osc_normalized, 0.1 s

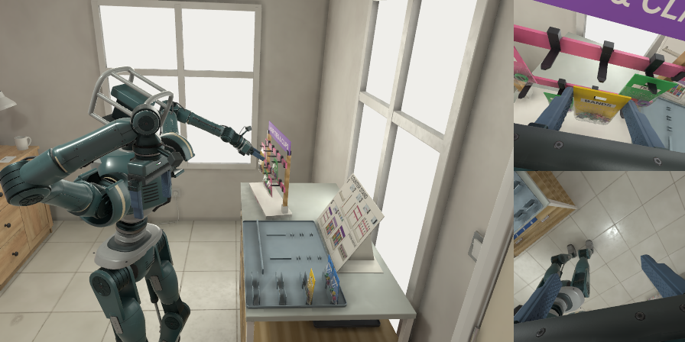R 333 -338 509, 1 0 -100, 0 -100 0, 110. L 291 664 286, 70 43 -57, 52 -85 0, 69. Base. Camera 816 -1015 933, -28 88 -38, 95 32 3

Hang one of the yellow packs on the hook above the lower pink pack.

[0.000, 0.000, 0.000, 0.000, 0.000, 0.000, -1.00, 0.016, 0.009, 0.000, 0.000, 0.000, 0.000, -0.18, 0.000, 0.000, 0.000]
